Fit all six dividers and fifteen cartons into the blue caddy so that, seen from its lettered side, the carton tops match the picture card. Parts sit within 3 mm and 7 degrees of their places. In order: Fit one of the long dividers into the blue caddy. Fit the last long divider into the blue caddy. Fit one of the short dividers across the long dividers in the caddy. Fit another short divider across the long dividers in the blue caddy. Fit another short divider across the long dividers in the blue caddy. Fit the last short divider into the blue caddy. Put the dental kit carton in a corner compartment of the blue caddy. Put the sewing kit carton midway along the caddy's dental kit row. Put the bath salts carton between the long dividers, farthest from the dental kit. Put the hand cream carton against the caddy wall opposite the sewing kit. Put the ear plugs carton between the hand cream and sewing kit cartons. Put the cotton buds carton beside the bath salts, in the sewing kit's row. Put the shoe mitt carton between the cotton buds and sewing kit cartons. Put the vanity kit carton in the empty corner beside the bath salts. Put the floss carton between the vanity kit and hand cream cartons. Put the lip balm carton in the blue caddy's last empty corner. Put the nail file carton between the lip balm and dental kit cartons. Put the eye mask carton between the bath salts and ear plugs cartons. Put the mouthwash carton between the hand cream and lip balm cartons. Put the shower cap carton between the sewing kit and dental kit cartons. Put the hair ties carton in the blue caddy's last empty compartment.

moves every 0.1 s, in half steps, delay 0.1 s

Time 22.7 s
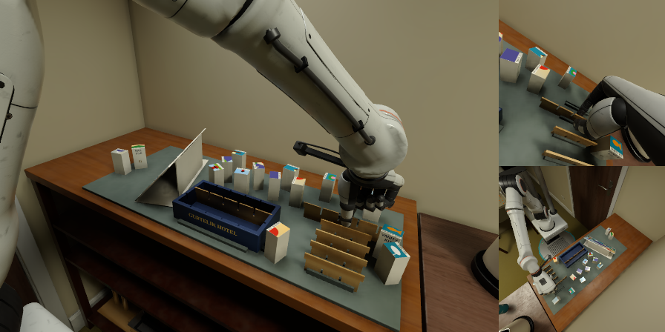C527 R563595377504600506555493583000t522553676i523580678m508562605r486557594l470555584e470483297

R499498498t500504500i500495500
Rt500504500
Rt499502500i500499500
Rt500504498i501494498m500500499r500500499l500500499
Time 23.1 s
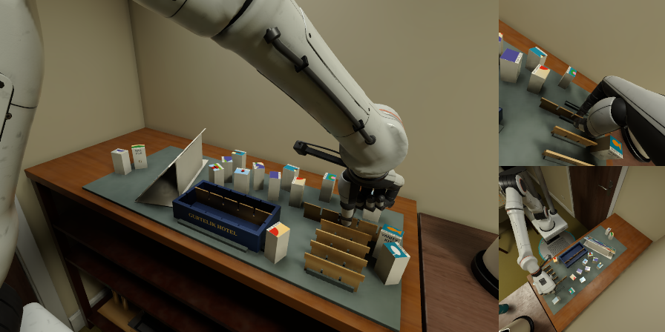C527 R563595377503600506555493583000t522555677i523577679m508562606r486557594l470556585e470483297

Rt501510496i502489496m501500495r500500496l500500496
R498496499t502514495i503485494l501501496
R498484499m500500495r500500496l501501496
R498468499m500500495r500500496l501501496
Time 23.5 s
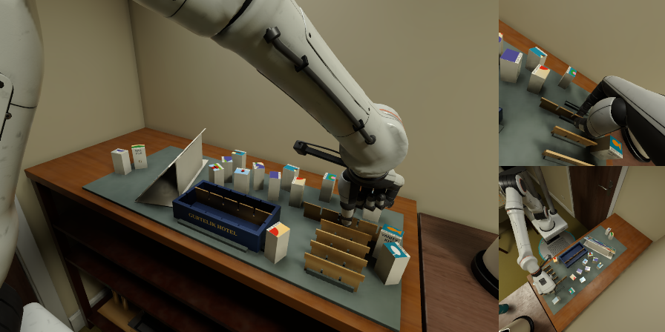C527 R563595377503600506555493583000t522556676i524575678m509562601r486557590l470556581e470483297

R498444499r500500496
R489426499m500500496r500501496l501501497
R467416502500496500500m500500496r500501496l500501497
R440422502500494500500
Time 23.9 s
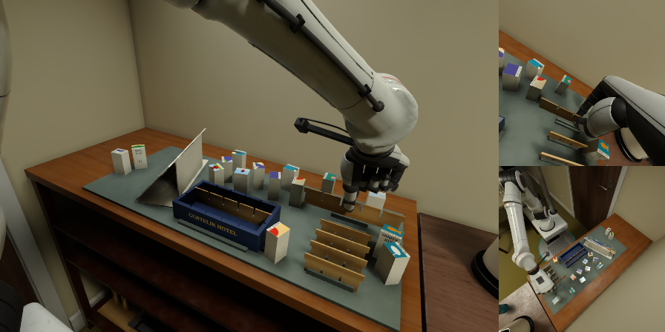C527 R562582377504600506555493583000t522556676i524575678m509562596r486558585l470557577e465481294

R413444501500492500500m500500496r499501496l500501497
R392468502498492501500m500501496l500501497
R384488502499490502500
R382496503501490502500m500502498r500502498l500501499
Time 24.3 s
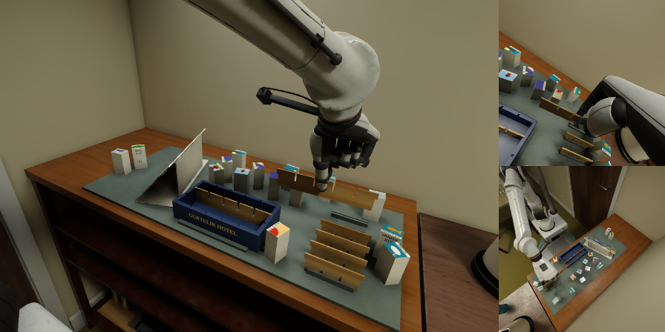C527 R542572378505600506551492586000t522556676i524575678m509563591r486558581l469559573e450477287

R379500501499490502500
R379500501499490502500
R384502502499490502500
R382508503499490504500
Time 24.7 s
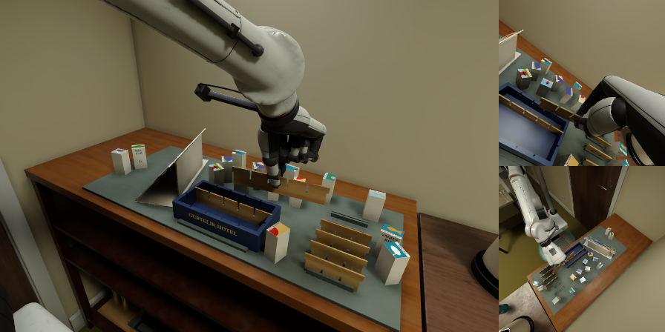C527 R516572378504600506544492589000t522556676i524575678m509564590r486560580l469560572e436476276

R390520502501490504500
R398534502501490502500
R421536501499492502500
R452526500
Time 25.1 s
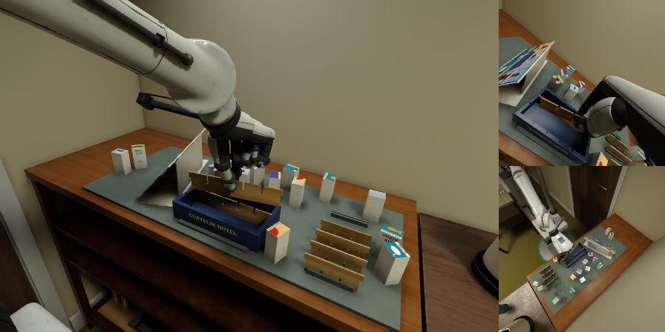C527 R496576378504600507539492592000t522556676i524575678m509564590r486560580l469560572e428477264

R477514501
hold
R500500500501498502500
R500500500
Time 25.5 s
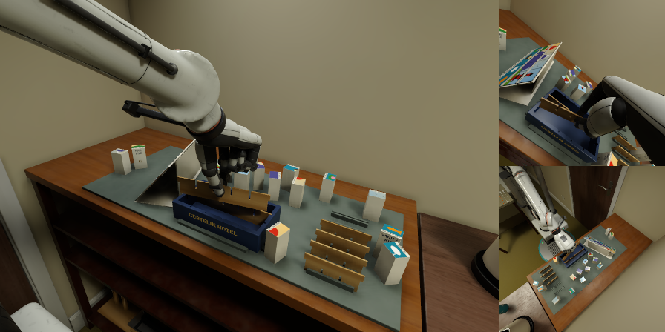C527 R489580378503600506538493592000t522556676i524575678m509564590r486560580l469560572e428478262

hold
hold
hold
R501500498
R502500499
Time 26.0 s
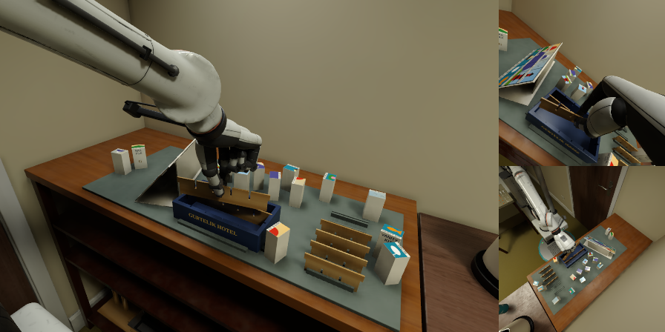C527 R489580379503600507537493593000t522556676i524575678m509564590r486560580l469560572e428478263

R502500499t502514495m500500499r499501499
hold
hold
R499512498498502499500
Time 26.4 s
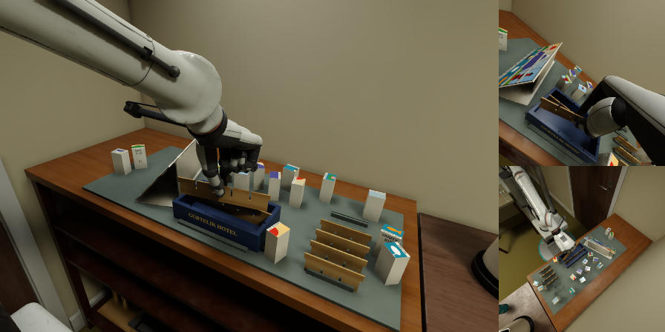C527 R489580378503600507537493593000t522557676i524575678m509564589r485561579l469560572e428478263

R499524496495502497500
R498532494
R500530494500502500500
R498530494500510500500
